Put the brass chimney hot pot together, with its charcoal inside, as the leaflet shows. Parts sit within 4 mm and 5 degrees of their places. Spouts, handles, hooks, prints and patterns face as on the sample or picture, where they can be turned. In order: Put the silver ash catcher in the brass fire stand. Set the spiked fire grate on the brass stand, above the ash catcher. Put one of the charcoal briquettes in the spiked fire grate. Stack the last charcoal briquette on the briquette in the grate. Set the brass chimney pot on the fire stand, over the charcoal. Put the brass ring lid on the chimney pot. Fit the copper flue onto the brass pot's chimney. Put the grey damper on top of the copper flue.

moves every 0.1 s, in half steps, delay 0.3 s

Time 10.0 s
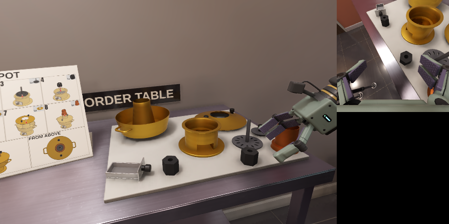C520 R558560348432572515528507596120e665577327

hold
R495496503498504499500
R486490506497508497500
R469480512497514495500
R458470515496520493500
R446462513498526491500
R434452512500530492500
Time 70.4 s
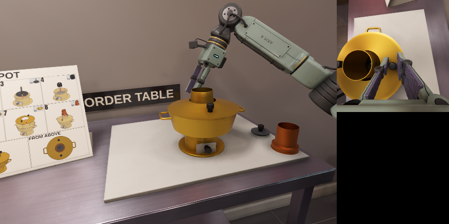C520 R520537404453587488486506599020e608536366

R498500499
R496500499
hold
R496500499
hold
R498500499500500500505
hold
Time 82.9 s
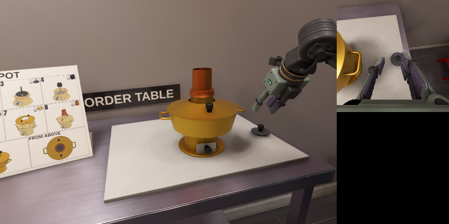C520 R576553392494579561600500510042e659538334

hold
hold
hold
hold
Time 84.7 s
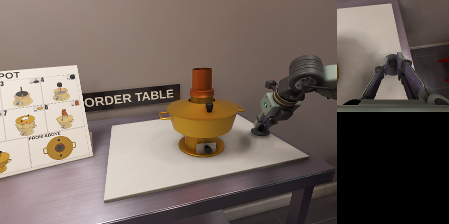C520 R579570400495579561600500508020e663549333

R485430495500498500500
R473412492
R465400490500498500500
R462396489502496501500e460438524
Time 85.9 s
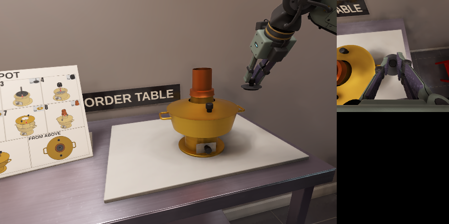C520 R564524396492580560599500513019e645520341

R407450475502494501500e420458518
R402464473501492502500e413482533
R405480476500486500500e418498538
R410490480500484500500e428500533
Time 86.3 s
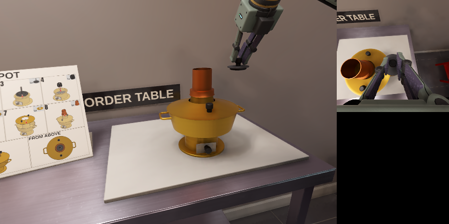C520 R549509391492580560599499515019e631507342

R433496486502484501500e454502520
R453500490501486502500
R476502495
R492500498500496500500
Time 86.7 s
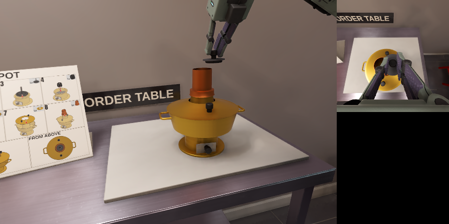C520 R530504386487580559597499523019e614504349

hold
hold
hold
R500512500
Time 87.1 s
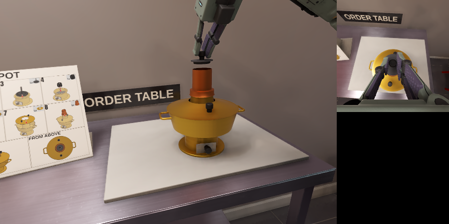C520 R523504385482579559596500529019e610505350

R500526500498502501500
R502528501
R502522501
R500512500
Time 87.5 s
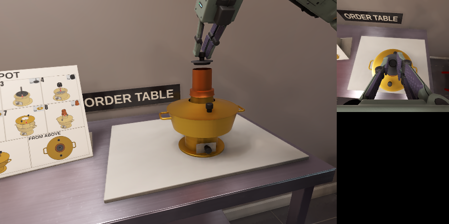C520 R523505385482579559596500529019e610505350

hold
hold
R500500500500498500515
hold
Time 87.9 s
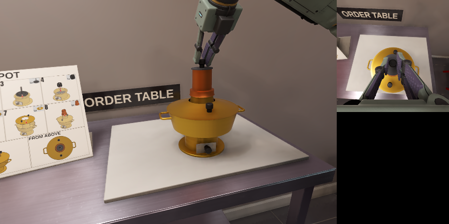C520 R524509385482580558596500529019e612507351

R500500500500500500500
hold
hold
hold
hold
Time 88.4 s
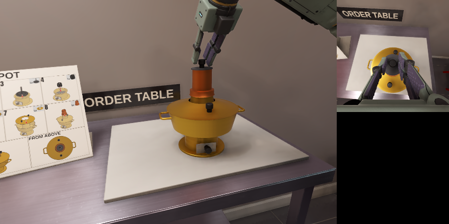C520 R524509385482580558596500529033e612507351

hold
R502488492
R507474483
R511464470
R512464458500500500536e496488493
R513472450e494496498
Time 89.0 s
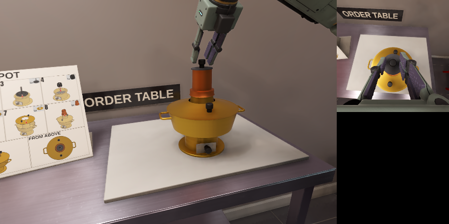C520 R524508384482580558596500529034e612507351

R515484448e498500499
R515492456e503498497
R509496469e502498499
R505500485
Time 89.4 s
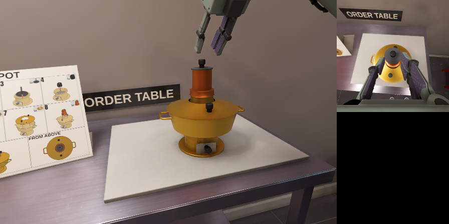C520 R526501375482580558596501529045e611504349

hold
hold
hold
hold
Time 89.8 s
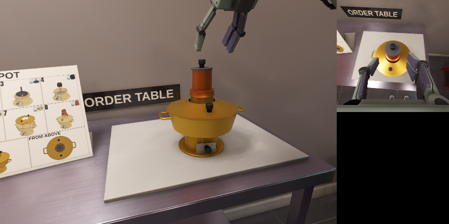C520 R528501370482580558596500529070e612504349

hold
hold
hold
hold
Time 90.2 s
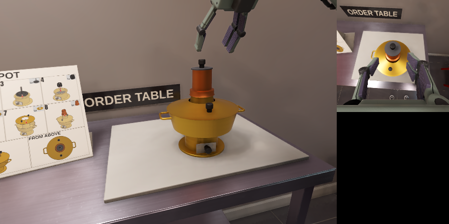C520 R528501370482580558596500529070e612504349

hold
hold
hold
hold
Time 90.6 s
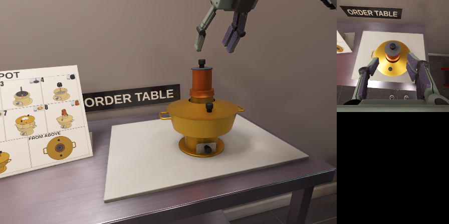C520 R528501370482580558596500529070e612504349

done
